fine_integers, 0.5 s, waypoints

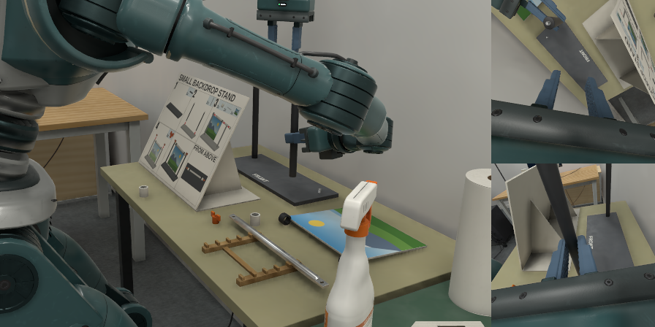R 506 23 149, -16 96 -25, 99 16 1, 15. L 524 101 306, 0 1 -100, -62 79 1, 38. Base. Camera -161 -911 465, 48 82 -31, 86 -50 2
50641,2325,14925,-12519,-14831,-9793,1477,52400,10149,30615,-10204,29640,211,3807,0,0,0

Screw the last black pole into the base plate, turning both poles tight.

50629,2319,14940,-12516,-14826,-9795,0,50370,3341,31300,-18917,25036,39,3807,-17,-2,0
